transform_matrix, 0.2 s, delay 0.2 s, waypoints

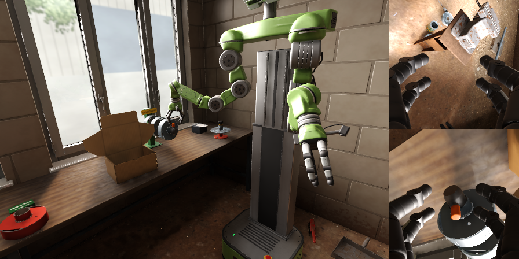R 225 -583 290, -6 -18 -98, 92 -39 2, 58, tips 18 -37 147, 18 37 146, -18 37 146, -18 -37 146. L 498 426 352, 49 44 -75, 80 11 59, 68, tips 18 42 146, 18 -42 147, -18 -42 147, -18 41 146. Base. Camera 1061 563 654, -63 -72 -29, -74 67 -5
right matrix: 0.390 0.919 -0.061 0.225 0.900 -0.394 -0.184 -0.583 -0.193 0.017 -0.981 0.290; gripper: 0.058; thumb: 0.018 -0.037 0.147; index: 0.018 0.037 0.146; middle: -0.018 0.037 0.146; ring: -0.018 -0.037 0.146
left matrix: -0.341 0.802 0.491 0.498 0.892 0.111 0.438 0.426 0.297 0.587 -0.753 0.352; gripper: 0.068; thumb: 0.018 0.042 0.146; index: 0.018 -0.042 0.147; middle: -0.018 -0.042 0.147; ring: -0.018 0.041 0.146
base: 0.000 0.000 0.000

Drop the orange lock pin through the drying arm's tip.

right matrix: 0.392 0.917 -0.077 0.249 0.900 -0.399 -0.177 -0.514 -0.193 0.000 -0.981 0.304; gripper: 0.059; index: 0.018 0.038 0.146; ring: -0.018 -0.038 0.146
left matrix: -0.343 0.798 0.496 0.498 0.892 0.112 0.438 0.426 0.294 0.593 -0.750 0.352; gripper: 0.067; thumb: 0.018 0.041 0.146; index: 0.018 -0.041 0.147
